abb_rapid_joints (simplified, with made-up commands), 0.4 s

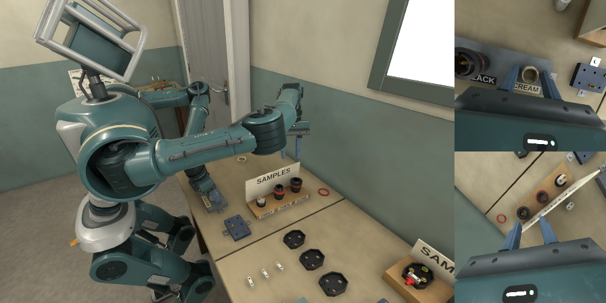R joints 100 23 -100 68 -84 102 -18, 545 -187 173, -12 -23 -97, -88 48 -1, 38. L joints 93 -13 -111 111 -112 81 -49, 278 -96 36, 35 1 -94, 3 -100 0, 45. Torso joints 339. Base. Camera 103 -684 598, 33 79 -53, 90 -43 -8
T_ROB_R: MoveAbsJ [100.0,23.1,-100.1,67.9,-84.3,101.9,-18.1], v10, fine, tool0;
T_ROB_R: g_MoveTo 37.5;
T_ROB_L: MoveAbsJ [93.1,-12.9,-111.3,111.4,-111.9,81.2,-49.3], v10, fine, tool0;
T_ROB_L: g_MoveTo 45.0;
Set_torso [339.2];
Set_base [0.0,0.0,0.0];

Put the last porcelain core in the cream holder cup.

T_ROB_R: MoveAbsJ [98.8,21.9,-99.8,73.4,-83.7,100.8,-11.2], v150, fine, tool0;
T_ROB_R: g_MoveTo 43.5;
T_ROB_L: MoveAbsJ [95.9,-10.7,-106.5,113.4,-106.9,84.0,-48.7], v100, fine, tool0;
T_ROB_L: g_MoveTo 57.3;
Set_base [-0.2,0.0,0.0];
